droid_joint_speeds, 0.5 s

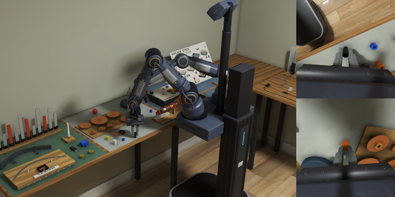R joints -50 87 2 46 -30 53 53, 478 294 41, 26 7 -96, -25 97 0, 12. L joints 50 25 -4 120 -28 21 -58, 257 465 28, 0 0 -100, 50 87 0, 14. Torso joints 541. Base. Camera -1454 1953 1372, 66 -61 -44, -68 -73 0

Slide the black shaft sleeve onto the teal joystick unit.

[0.08, -0.51, 0.01, 0.63, -0.07, -0.12, 0.04, 0.92, 0.00, 0.00, 0.00, 0.00, 0.00, 0.00, 0.00, 0.90, -0.001, 0.000, 0.000, 0.000]
